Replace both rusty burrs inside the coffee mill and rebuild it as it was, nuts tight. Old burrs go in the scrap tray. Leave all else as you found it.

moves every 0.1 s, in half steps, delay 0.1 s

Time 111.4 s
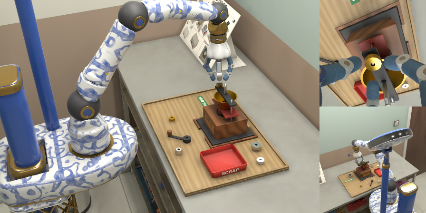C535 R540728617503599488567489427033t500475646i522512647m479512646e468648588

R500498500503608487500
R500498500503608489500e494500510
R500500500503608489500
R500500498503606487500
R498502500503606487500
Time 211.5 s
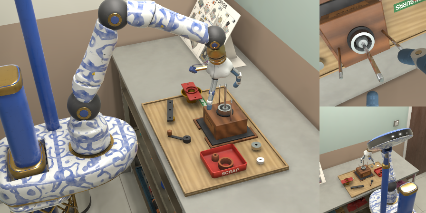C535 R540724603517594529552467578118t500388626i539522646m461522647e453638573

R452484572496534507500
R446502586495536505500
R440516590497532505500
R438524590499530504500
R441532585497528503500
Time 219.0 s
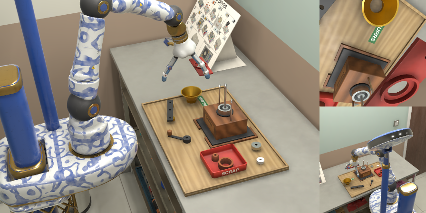C535 R518727632526596508593473525142t500388626i572539645m428538645e440635583

R550474413500498498500
R550482413500498498500
R549494415500498498500
R542508423500498498500
R533524442500498498500
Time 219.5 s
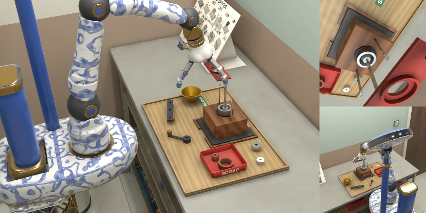C535 R532722608527596509592472528142t500388626i572539645m428538645e443635578

R520536464
R508540483500500498500
R503538495
R500528500
R500516502
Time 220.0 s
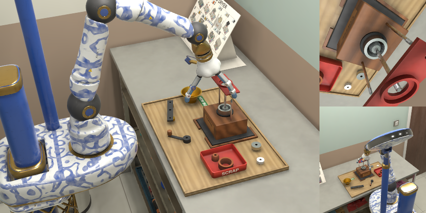C535 R535732601528596509591471529142t500388626i572539645m428538645e447637579

R498508500
hold
hold
hold
R500504500
R502510500
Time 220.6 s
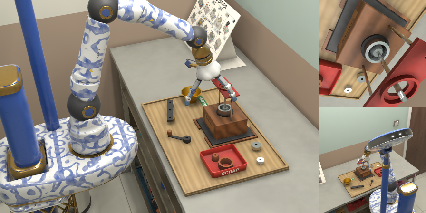C535 R535734602528596509591471528142t500388626i572539645m428538645e448637579

R502516500502502500500
R501518498
R500516498
R500512500
R500508500
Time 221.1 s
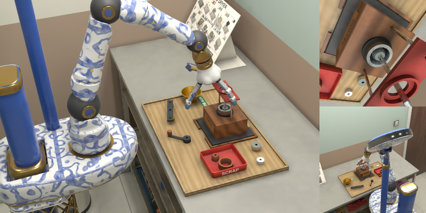C535 R536738601528596509592470527142t500388626i572539645m428538645e450637580

R500506500
hold
hold
hold
R500502498
R500506498
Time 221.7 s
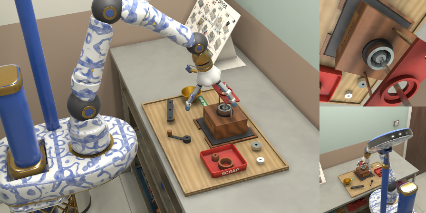C535 R536739601528595509591470527142t500388626i572539645m428538645e450638580

R500514500
R500524500
R500534500
R500538500
R498538500
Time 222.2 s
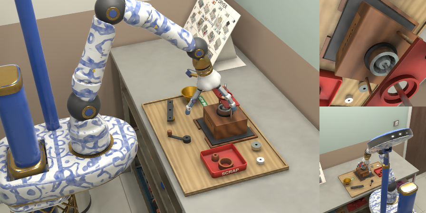C535 R536746601528596509592470527142t500388626i572539645m428538645e454639582

R498536500
R500530498
R500522498
R500514500
R500508500
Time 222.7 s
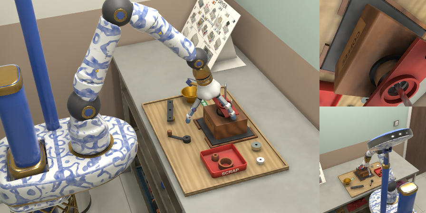C535 R536754601528596509592470527142t500388626i572539645m428538645e458641583

hold
hold
hold
Ri511507494m489507494
Ri517510489m483510489
Ri518511488m482511488
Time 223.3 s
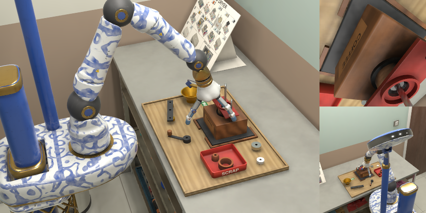C535 R536755601528595509591470528142t500388626i579544642m421543641e458642583

Ri509506494m492506494
Ri498500502m503500502
Ri493497506m508498506
Ri493497506m507498506
hold
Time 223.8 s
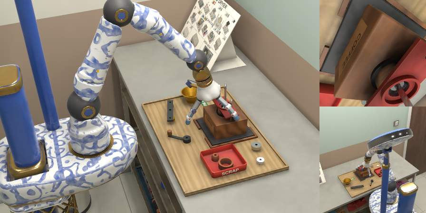C535 R536755601528595510591470527142t500388626i583547640m417547639e458642583

Ri497499502
Rm502499501
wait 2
R500492500t500534520i486492505m514492505
R500480500t500541520i481489505m518490505
R500464500t500536516i482490504m518490504
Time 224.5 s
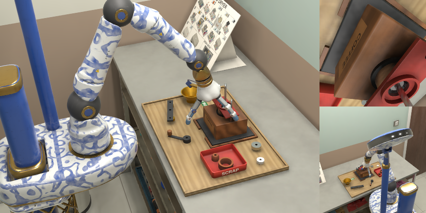C535 R536754601528595510591470527142t500404637i574542644m426542644e457641582

R500452500i497499502m504499502
R498444500t500507501
R498442500m503501503
R500440500i496500502
R500438502498498500500t500502500
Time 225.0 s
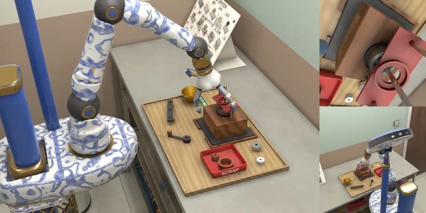C535 R536740601528595510591470527136t500432647i570540646m430540646e450637580

R497432511495486503500t500503500
R492430525491472504500t500504500
R484440550485456506500t500504500
R474454575482444509500t500503500
R469478595484444510500t500503500
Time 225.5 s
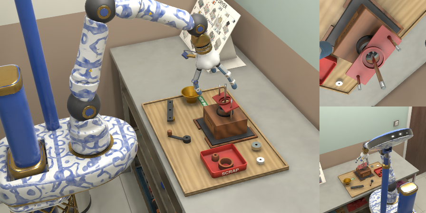C535 R533722609522597507582477553132t500437647i569540647m431540647e446636580

R466498602488450509500t500503500
R464516602490452509500
R464528602492454508500t500502500e523520548
R467544595492456508500
R471558588492458508500t500501500
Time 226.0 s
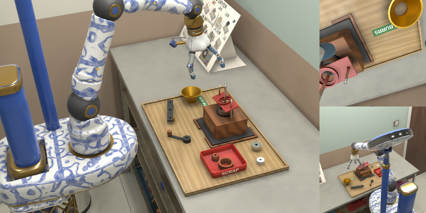C535 R523725637511599504550491586130t500440647i569540647m431540647e452641592

R474572575494458510500t500495501i496497502m504497502
R477584564496460509500t500504502i480489505m520489505
R485590545498462507500t500495500i497498500m504498500
R489590530500466506500t500502499i496498498m504498498
R494570516500476506500t500501499i499499497m501499497
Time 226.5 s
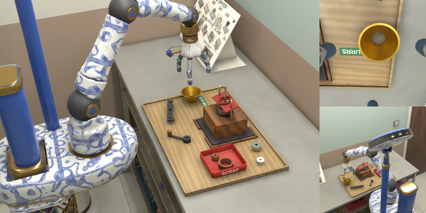C535 R517747654502600500514500599115t500439648i559534650m441534649e463652604

R498546507501486504500i495497498m505497498
R499522502500492500500t500497500i492495499m508495499
R500504500500498500500t500499499i497499499m503498499
Rt500499500i497498500m504498500
Rt500501500i498499500
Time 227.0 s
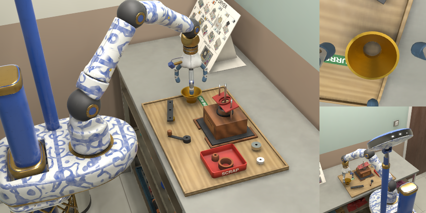C535 R516756656500600500504500600106t500439647i553531647m447530647e466655606

Rt500501500
Rt500514500i481489499m519489499
R500502498t500502500i499499500m501499500
R500510498
R500520498
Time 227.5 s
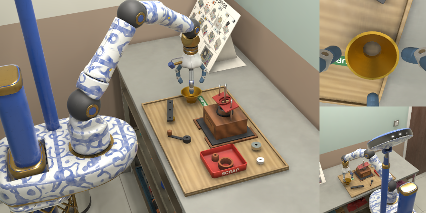C535 R516757656500600500504500600092t500444647i546527647m454527647e466655606

R500534500
R498540500
R500540500
R500534498
R500522498
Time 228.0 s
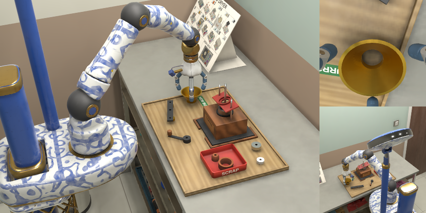C535 R516767656500600500504500600100t500442647i550529647m450529647e469658608

R498514500
hold
R500500500
hold
hold
Rt500502500i497498500m503498500
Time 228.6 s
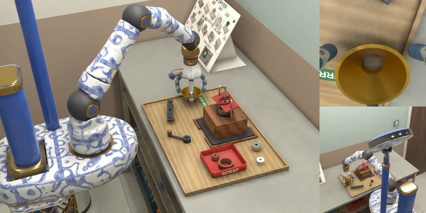C535 R516768656500600500504500600100t500442647i550529647m450529647e469659609

Rt500508500i492495500m508496500
Rt500511500i490494500m510494500
Rt500510500i490494500m510494500
Rt500506500i496498500m504498500
Rt500504500i495498500m504498500
Rt500504500m503498500
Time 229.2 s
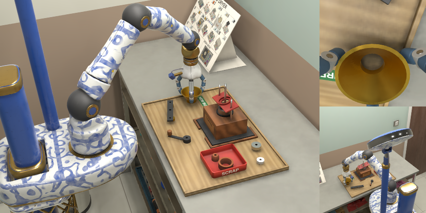C535 R516768656500600500504500600076t500454647i540523647m461523647e469659609

Rt500502499i496498499m504498499
Rt500505499i493496499m507496499
Rt500504499
R500496500t500506500i493496499m508496499
R500488498i493496499m507496499
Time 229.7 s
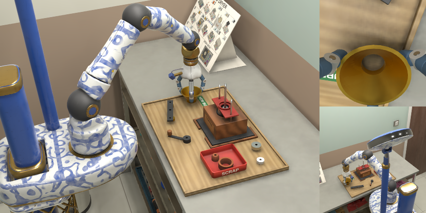C535 R516768656500600500504500600069t500457646i536521646m464521646e469659608

R503474495
R506450490500502500500t500502500i496497499m504498499
R512428481500506500500t500501500i497498500m502499500
R518416466500506500500t500500499i498499500
R525416454500506500500t500499500i499499500m501499500
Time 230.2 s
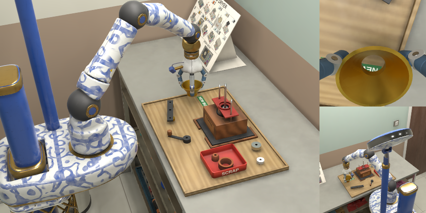C535 R518756652500600500507500600066t500459646i535521647m465520647e466653603

R531418445500506500500
R534422438500506500500m501500500
R536426433498506500500i499500500m500501500
R538430430498506500500
R540434430
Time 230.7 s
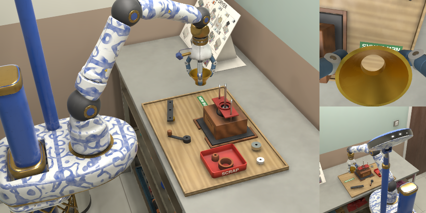C535 R527734636500600500512500599068t500457646i536521647m464521647e462646592

R541438426500504500500
R542440423500506500500i500499500m500499500
R542444423498508500500
R543454425498508500500
R539468428500508500500i499500499
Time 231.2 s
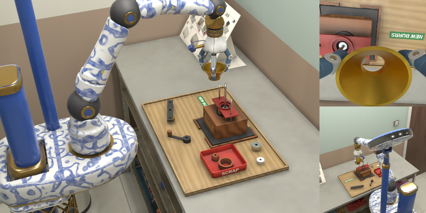C535 R538718615500600500518500598068t500457647i536521647m464520647e464645584

R531492443500508500500
R521514462498506500500
R512536481498504500500m502500499
R504548493t500501500i498498500m503499499
R500554498t500502500i497498500m504499499
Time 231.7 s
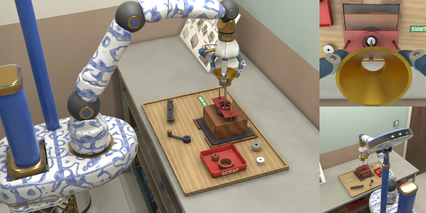C535 R544721604499600500523500597068t500457647i536521646m464520647e468647582

R498552500t500503500i496497500m504498500
R499550502i496498500
R499542502t500501500i497499500m502498500
R500530500
R500518500i498499500m502499500
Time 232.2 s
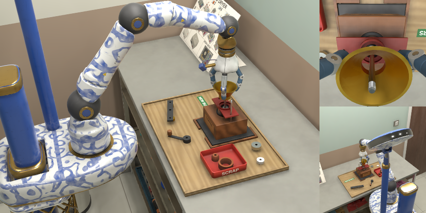C535 R544734604499600500523500597066t500458647i536521647m465520647e470648582

hold
hold
Ri498499499
Rt500500499m502499499
R500500498501500498500
R500504498503500495500
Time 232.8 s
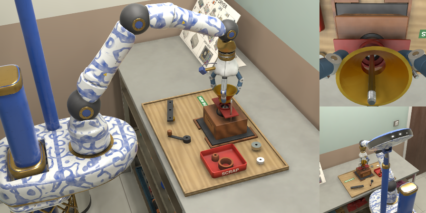C535 R544736604500600500523500597067t500458646i536521647m464520647e470648582

R497508497504500493500t500500501i499500500m501500500
R497512497506500490500t500502501i497499500m503499500
R497512495507500488500t500503500i496498499m504498499
R497510495508500490500
R497508497504500493500t500501499i497499499m503499499
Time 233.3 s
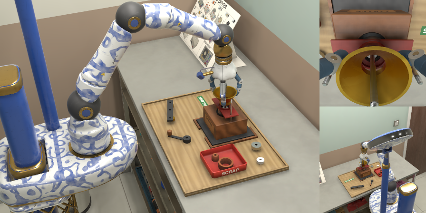C535 R544739603508600505523493597066t500458647i535521646m465520647e466645580

R500508498i498499500m502499500
R500508500
R500506498t500500501
R498502499
R496500499i498500500m501500500
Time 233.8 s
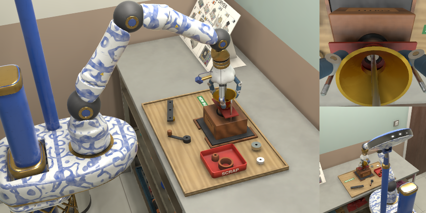C535 R544741603510599506522491597067t500458646i536521647m465520647e466645580

R496500499
R498502499
R500502500500500502500i499499500
R502502501500500506500
R504502501497500511500
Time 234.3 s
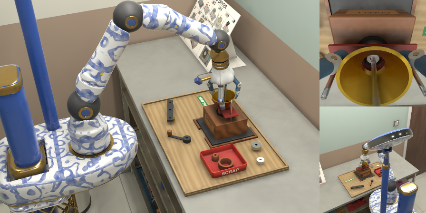C535 R543742603509599507523492597068t500458647i536521647m464521647e467646580

R506504500495500514500e525518516
R507504502497500511500
hold
R500498500500500502500
hold
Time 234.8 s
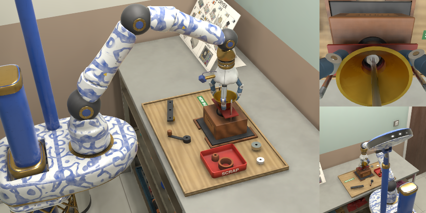C535 R544742603501600504523496597068t500458647i536521647m464521647e471649582

R500500500
Rm501499500
R500498500i499500500m501500500
Rt500499500i501500500m499500500
R500498500t500498500i502501500m499501500
Rt500497500i502501500m498501500
Rt500497500i503502500m497502500
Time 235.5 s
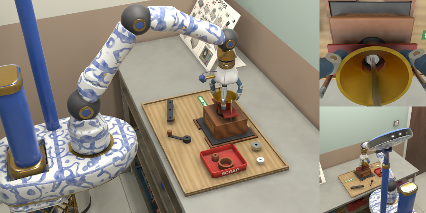C535 R544742603501600504523496597070t500456647i537521647m463521647e471649582

R500498500t500493500i506503500m494504500
Rt500489500i510506500m490506500
R500494500t500488500i511507500m488506500
R500488500
R500478500
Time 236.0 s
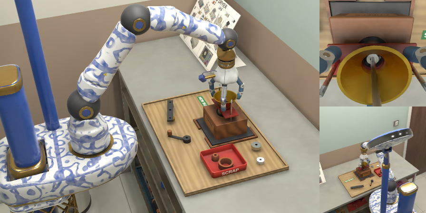C535 R544741603501600504523496597095t500444647i548528647m452527647e471649582

R500464500
R498452500500504500500
R494442501498512500500
R484436508499522502500
R464436522499540502500
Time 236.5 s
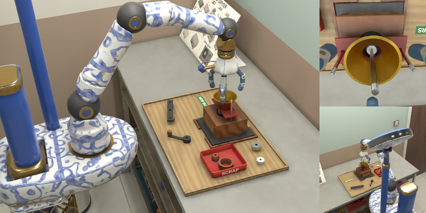C535 R543729604501600503530496595100t500442647i550529647m449529647e466645582

R442446533499556502500
R421464547499560502500
R413486553499558504500
R409508554499554504500
R411526554499550502500
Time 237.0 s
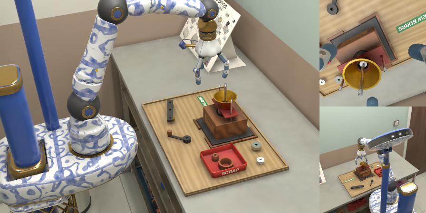C535 R524719615501600502573498568101t500442647i550529647m449529647e450638583

R414540551499546502500
R421556547499544502500
R430570541500544502500
R439582536500542502500
R452592529500538502500
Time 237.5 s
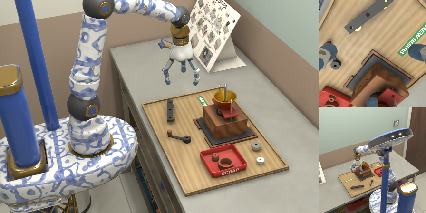C535 R503735628501600501595499531101t500442647i550529647m449529647e443636586

R464598522500536502500
R475598515500532502500
R482588509500528500500
R490566502500520500500
R496540501500510500500
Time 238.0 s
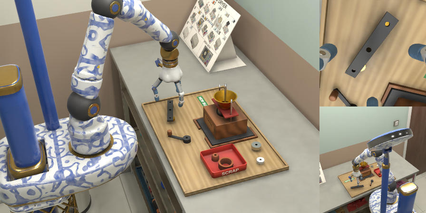C535 R495760633500600500600500501101t500442647i550529647m449529647e450642596

R498516500500504500500
R500504500
hold
hold
R500506500t500505500i498498500m503499500
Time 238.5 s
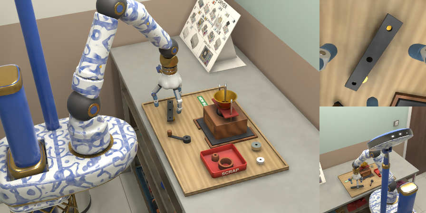C535 R494764633500600500600500498101t500442647i550529647m449529647e451642597

R500518500t500510500i493495500m508496500
R500528500t500512500i491494500m510495500
R500532500i490494500m510495500
R500526500i490494500m510494500
R500518500t500507500i490494500m510494500
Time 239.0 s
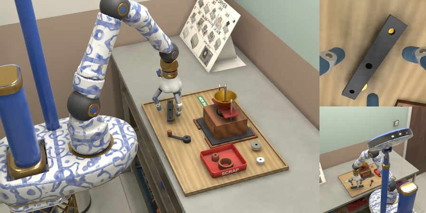C535 R494770633500600500600500498078t500454647i541523647m459524647e455645600

Rt500512500i489494500m511494500
Rt500512500i489494500m511494500
Rt500513499i490495499m506496499
Rt500506499i495497499m505497499
Ri499499500m501499500
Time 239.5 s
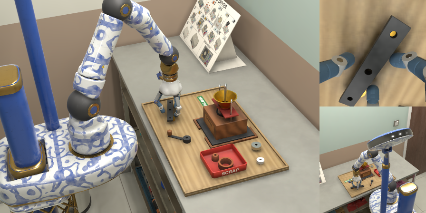C535 R494772633500600500600500498046t500469647i526515647m473516647e455646601

Rt500503499i495497499m506497499
Rt500500501i499500500m501500500
Rt500504500i496498500m504498500
Ri497498500m503498500
Rt500505500i496498500
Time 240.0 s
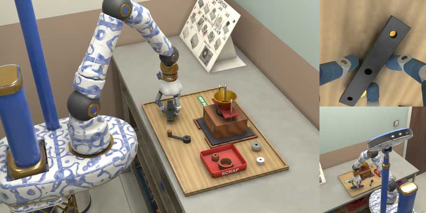C535 R494772633500600500600500498038t500472647i523513646m476514646e455646601

Rt500504500i496498500m504498500
Rt500499500i501500500m504498500
Rt500499500i501500500m504497500
Rm504497500
Rt500504499i496497499m503497499
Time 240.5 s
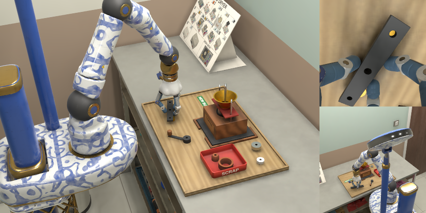C535 R494772633500600500600500498033t500473647i521513647m482511647e455646601

Rt500511496i488493495m509494495
Rt500516494i482489491m515491491
Rt500516493i484489491m516490490
R500496498t500517493i490490494m511489493
R500486498t500516493i491491494m508490494
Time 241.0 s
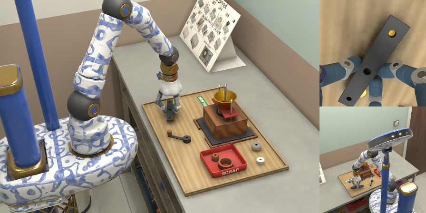C535 R494772633500600500600500498017t500475646i508509642m493509642e455646601

R502470500i493491495
R504446499500498500500
R509424494500494500500
R518408489500494500500
R529404484500494502500
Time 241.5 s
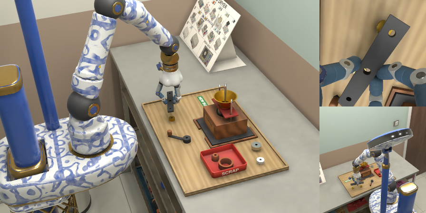C535 R496755631500600500600500501016t500475646i507509642m493509642e448640593

R540406479499492502500
R551412474498492500500
R560420468500492500500
R565430463500492502500
R573438461499492502500
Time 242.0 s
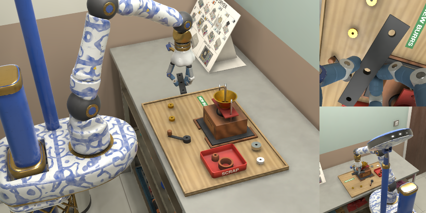C535 R511732623499600500600501509016t500475646i507509642m493509642e447638586

R580446459498490500500
R582454456500490500500
R585462452500492500500
R587468451500490500500
R587476453500488500500
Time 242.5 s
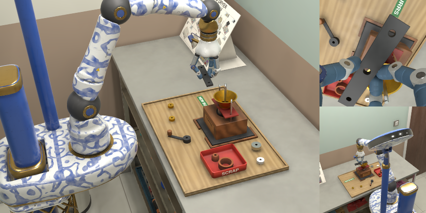C535 R534720611497600500598503518016t500475646i507509642m493509642e459643586

R585484453500488500500
R573490461498488500500
R551496473500488500500
R529500484500492498500
R513500493
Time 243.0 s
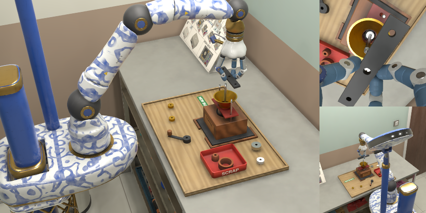C535 R550717602496600499596504528016t500475646i507509642m493509642e473651585

hold
hold
hold
R495502503499500502500
R489508507500500506500
R484516510499500511500
